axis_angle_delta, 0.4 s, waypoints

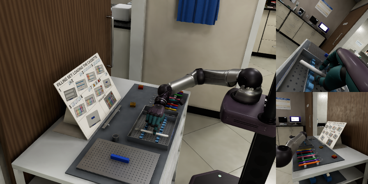R 395 369 896, -8 55 -83, -12 83 55, 7, tips 15 31 124, 15 63 125, 7 43 74, -10 40 66, -21 39 60. Base. Camera 58 1297 1646, 38 -79 -48, -89 -45 5

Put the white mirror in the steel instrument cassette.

position: 0.0 0.0 -0.1; rotation: 0.96 0.27 -0.01 0.5; gripper: 0.0; thumb: 0.0 0.5 0.0; index: 0.0 -0.5 0.0; middle: 0.0 0.0 0.0; ring: 0.0 0.0 0.0; little: 0.0 0.0 0.0
base: 0.0 0.0 0.0
